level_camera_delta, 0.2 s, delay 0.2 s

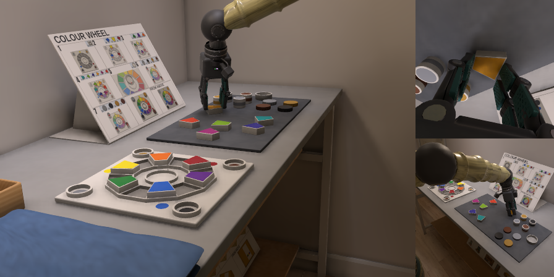R 8 298 1333, -6 95 30, -98 0 -20, 43. Camera 343, -1 30 95, 100 3 0

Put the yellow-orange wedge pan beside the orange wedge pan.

R500485499500500500493
